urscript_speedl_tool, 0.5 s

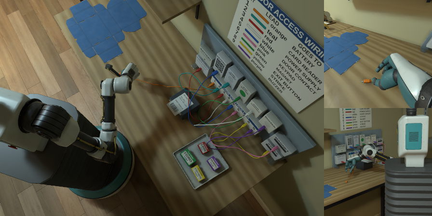R -249 1132 653, -43 82 38, 65 -1 76, 10, tips 15 29 125, 15 64 125, 6 43 75, -10 40 66, -21 39 60. Base. Camera 1216, -4 93 36, 100 5 0

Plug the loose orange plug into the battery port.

speedl(in_tool([0.006, -0.005, 0.091, 0.33, 0.00, -0.46]), a=5)
rq_move(229)
set_thumb([0.000, 0.000, 0.000])
set_index([0.000, 0.000, 0.000])
set_middle([0.000, 0.000, 0.000])
set_ring([0.000, 0.000, 0.000])
set_little([0.000, 0.000, 0.000])
set_base([0.000, 0.000, 0.000])
